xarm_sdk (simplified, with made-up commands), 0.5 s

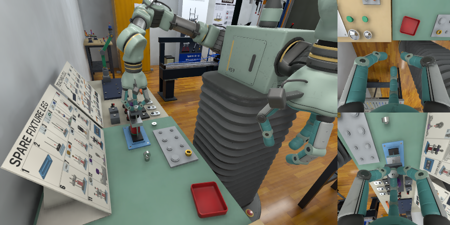R 523 -79 191, 0 -8 -100, 78 -62 5, 18, tips 0 -17 145, 14 9 145, -16 9 146. L 328 367 302, -1 -1 -100, 49 -87 0, 36, tips 0 26 146, 22 -13 147, -22 -13 147. Base. Camera 630 490 505, -35 -79 -51, -92 38 4
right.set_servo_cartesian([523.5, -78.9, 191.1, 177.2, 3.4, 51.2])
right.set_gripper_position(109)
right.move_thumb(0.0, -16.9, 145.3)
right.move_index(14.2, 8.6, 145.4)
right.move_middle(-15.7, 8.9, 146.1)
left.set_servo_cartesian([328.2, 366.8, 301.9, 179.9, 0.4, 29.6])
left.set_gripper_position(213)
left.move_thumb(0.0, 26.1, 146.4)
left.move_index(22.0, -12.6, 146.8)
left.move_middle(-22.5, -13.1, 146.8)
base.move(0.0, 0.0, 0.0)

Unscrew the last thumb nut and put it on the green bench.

right.set_servo_cartesian([523.4, -79.9, 195.3, 179.9, 4.6, 90.4])
right.set_gripper_position(20)
right.move_thumb(0.0, -5.9, 140.2)
right.move_index(-0.6, -1.0, 136.4)
right.move_middle(0.3, -0.8, 137.1)
left.set_servo_cartesian([328.0, 366.5, 302.0, 179.9, 0.4, 29.6])
left.set_gripper_position(215)
left.move_index(22.4, -12.7, 146.9)
left.move_middle(-22.7, -13.4, 146.9)
base.move(0.0, -0.1, 0.0)
